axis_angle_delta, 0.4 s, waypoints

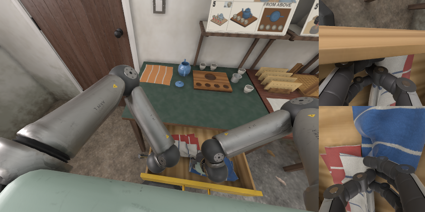R 319 -175 705, 38 0 -93, -93 -1 -38, 0, tips 0 -3 141, 23 -3 142, 0 14 147, -23 0 143. L 322 32 697, 38 0 -93, 93 1 38, 0, tips 0 -1 141, 23 10 141, 0 -18 146, -23 -1 144. Base. Camera 129 9 1375, 62 8 -78, 13 -99 0

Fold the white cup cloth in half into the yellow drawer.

right position: -0.5 0.0 -0.3; rotation: -0.95 0.08 -0.29 0.1; thumb: 0.0 1.1 -0.6; index: 0.0 0.0 0.0; middle: 0.0 -1.6 -0.6; ring: 0.0 -0.3 -0.2
left position: -0.6 0.0 -0.3; thumb: 0.0 -1.1 -0.8; index: 0.0 0.0 -0.1; middle: 0.0 1.2 -0.4; ring: 0.0 0.4 -0.3
base: 0.0 0.0 0.0
